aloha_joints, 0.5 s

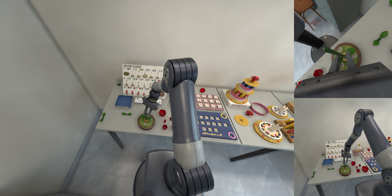R joints -17 52 85 26 70 -147, 406 203 110, -49 28 -83, 50 86 -1, 22. Torso joints 538. Base. Head 6 50. Camera 18 162 779, 63 6 -77, 10 -100 0
[-0.300, 0.903, 1.489, 0.450, 1.216, -2.572, 0.20, 0.538, 0.000, 0.000, 0.000, 0.099, 0.878]

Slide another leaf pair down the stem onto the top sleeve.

[-0.353, 0.919, 1.291, 0.389, 1.322, -2.491, 0.22, 0.538, 0.000, 0.000, 0.000, 0.100, 0.878]
